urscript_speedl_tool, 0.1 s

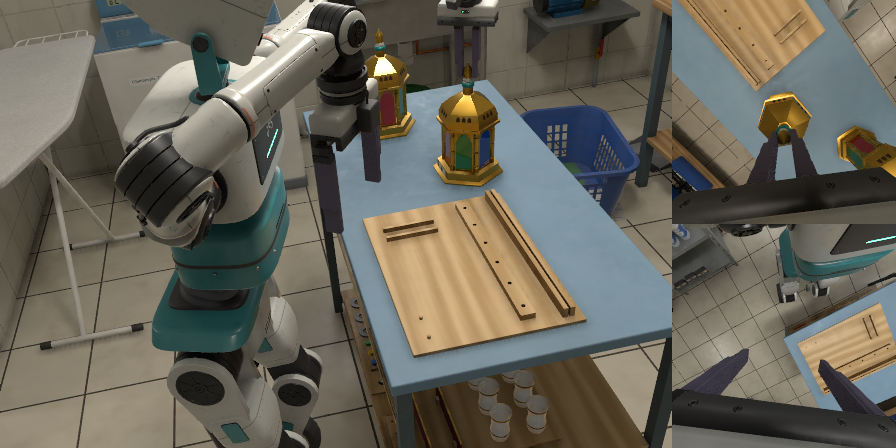R -33 580 876, 0 100 0, 43 0 90, 128. L 238 707 1564, 1 100 0, -93 1 36, 22. Base. Camera 982, -6 58 81, 99 10 0

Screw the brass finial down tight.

speedl(in_tool([0.000, 0.000, 0.000, 0.00, 0.00, 0.00]), a=5) # right
rq_move(0) # right
speedl(in_tool([0.000, 0.000, 0.000, 0.01, 0.01, 1.94]), a=5) # left
rq_move(220) # left
set_base([0.000, 0.000, 0.00])
